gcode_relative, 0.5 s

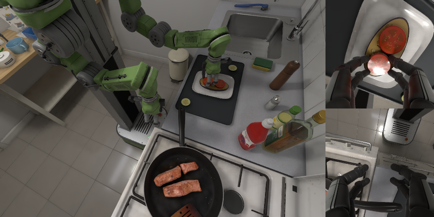R 359 -217 98, 0 0 -100, -25 97 0, 49, tips 18 -33 146, 18 33 146, -18 33 146, -18 -33 146. L 525 112 39, 0 0 -100, 47 -88 0, 42, tips 19 27 147, 18 -31 147, -18 -31 147, -18 28 146. Base. Camera 561 -468 681, -27 44 -86, 92 39 -9

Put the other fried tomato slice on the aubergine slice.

T1 G91 G1 X0.0 Y0.0 Z0.0 A0.0 B0.0 C0.0 S49.6
T2 G91 G1 X0.1 Y0.2 Z10.4 A0.0 B0.0 C0.0 S68.0
T2 M100 (thumb) 0.1 18.4 -0.2
T2 M100 (index) 0.0 -15.5 0.8
T2 M100 (middle) 0.0 -13.6 0.3
T2 M100 (ring) 0.0 16.2 0.6
